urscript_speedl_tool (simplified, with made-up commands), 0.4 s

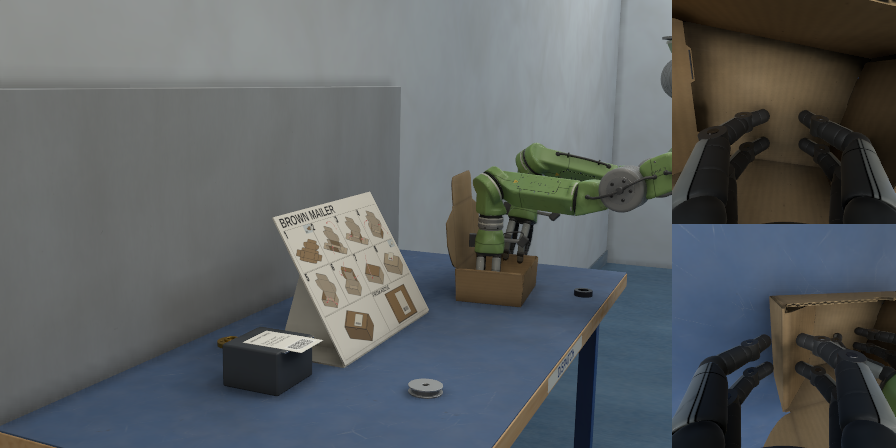R 459 438 2085, -21 96 -19, -33 -25 -91, 27, tips 18 -22 146, 18 21 147, -18 21 146, -18 -21 147. L 369 492 1960, -1 100 1, -23 1 -97, 31, tips 18 23 147, 18 -24 147, -18 -25 147, -18 26 147. Base. Camera 1350, 0 17 99, 100 0 0

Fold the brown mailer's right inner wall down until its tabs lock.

right: speedl(in_tool([0.003, -0.002, 0.025, 0.30, -0.17, -0.04]), a=5)
right: rq_move(233)
right: set_thumb([0.000, 0.000, 0.000])
right: set_index([0.000, 0.000, 0.000])
right: set_middle([0.000, 0.000, 0.000])
right: set_ring([0.000, 0.000, 0.000])
left: speedl(in_tool([0.000, 0.001, 0.000, 0.00, 0.00, 0.00]), a=5)
left: rq_move(173)
left: set_thumb([0.000, 0.003, 0.000])
left: set_index([0.000, 0.000, 0.000])
left: set_middle([0.000, 0.000, 0.000])
left: set_ring([0.000, -0.002, 0.003])
set_base([0.000, 0.000, 0.000])
